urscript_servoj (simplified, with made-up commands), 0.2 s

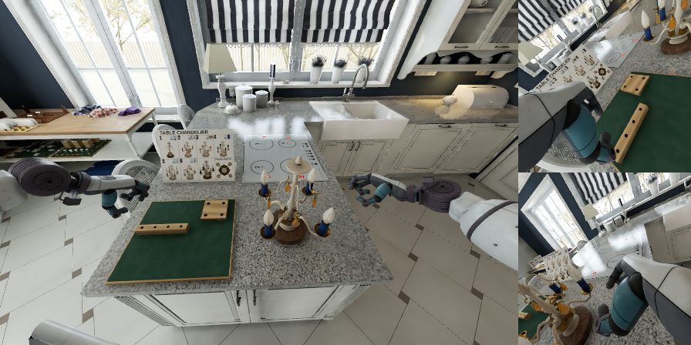R joints 62 63 -66 90 137 -41 -6, 677 -244 189, -25 82 -52, 96 29 -1, 23, tips 25 28 134, 25 89 135, 8 54 93. L joints 110 110 -110 122 83 -46 -3, 428 556 199, 0 1 -100, -96 27 1, 24, tips 24 -27 133, 25 -89 135, 9 -54 93. Torso joints 556. Base. Head 13 40. Camera 128 19 697, 75 17 -64, 22 -98 0
right: servoj([1.0811, 1.0968, -1.1599, 1.5737, 2.3911, -0.7096, -0.1024])
right: rq_move(205)
right: set_thumb([0.025, 0.028, 0.134])
right: set_index([0.025, 0.089, 0.135])
right: set_middle([0.008, 0.054, 0.093])
left: servoj([1.9138, 1.9132, -1.9245, 2.1295, 1.4405, -0.8009, -0.0464])
left: rq_move(204)
left: set_thumb([0.024, -0.027, 0.133])
left: set_index([0.025, -0.089, 0.135])
left: set_middle([0.009, -0.054, 0.093])
set_torso([0.556])
set_base([0.000, 0.000, 0.0000])
set_head([0.2194, 0.6902])

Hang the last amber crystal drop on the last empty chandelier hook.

halt
